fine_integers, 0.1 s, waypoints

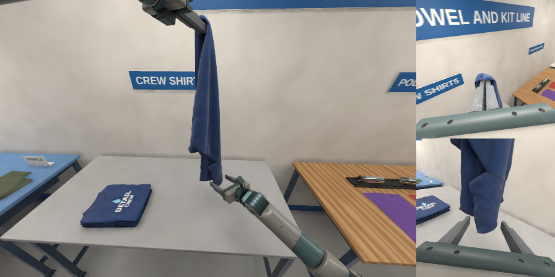R 692 -18 1086, 76 53 -38, 58 -82 0, 90. L 714 71 1756, 84 -48 -26, -50 -87 0, 4. Base. Head 4 30. Camera 147 7 1671, 86 6 -50, 7 -100 0
69178,-1773,108627,-22474,-7130,-15156,9000,71419,7062,175575,21896,-5865,16814,443,0,0,0,712,5246

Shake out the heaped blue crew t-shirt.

72149,355,107033,-22522,-7157,-15189,9000,71375,7035,175650,21946,-5783,16795,0,-2,-1,0,729,5257
